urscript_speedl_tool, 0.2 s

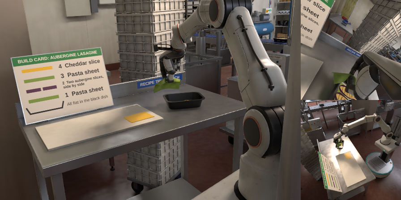R 65 363 1400, -2 100 9, -27 -9 96, 0, tips 24 53 154, 26 76 155, 9 63 89, -15 60 80, -31 60 72. Camera 1387, -1 31 95, 100 5 0

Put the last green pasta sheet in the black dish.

speedl(in_tool([-0.197, 0.048, 0.009, -0.01, -0.01, 0.10]), a=5)
rq_move(255)
set_thumb([0.000, 0.000, 0.000])
set_index([0.000, 0.000, 0.000])
set_middle([0.000, 0.000, 0.000])
set_ring([0.000, 0.000, 0.000])
set_little([0.000, 0.000, 0.000])
